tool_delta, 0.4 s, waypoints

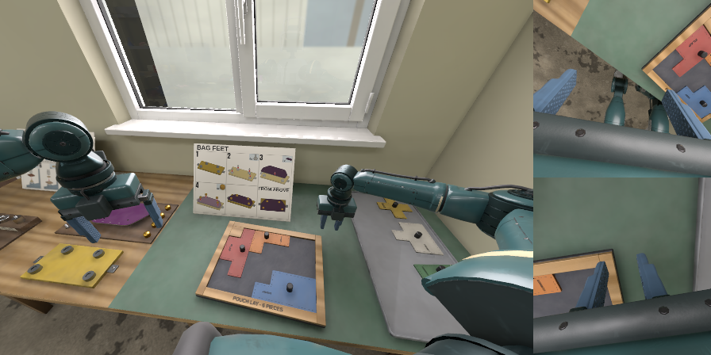R 222 506 407, 0 100 0, 99 0 -13, 37. L -299 312 244, 0 100 0, 95 0 31, 110. Base. Head -18 36. Camera 586, 0 59 81, 100 0 0

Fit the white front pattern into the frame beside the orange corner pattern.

R522645500499499456500 L500500500 B500500500
